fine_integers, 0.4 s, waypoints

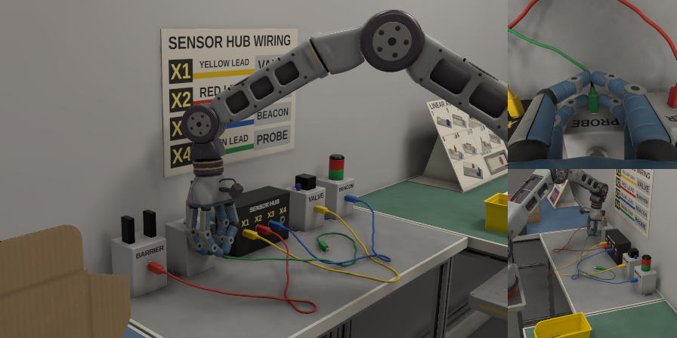R 814 412 66, -13 1 -99, 3 100 1, 0, tips 19 -8 146, 18 6 146, -18 15 146, -18 -13 146. Camera -12 1177 513, 67 -70 -24, -72 -69 1
81436,41208,6609,-433,-30070,-176,0,1871,-809,14567,1842,587,14578,-1842,1470,14610,-1842,-1267,14596

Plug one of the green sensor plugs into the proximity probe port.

81449,41182,6587,-448,-30074,-167,1962,1872,-1798,14673,1842,1774,14687,-1842,1869,14713,-1842,-1925,14700
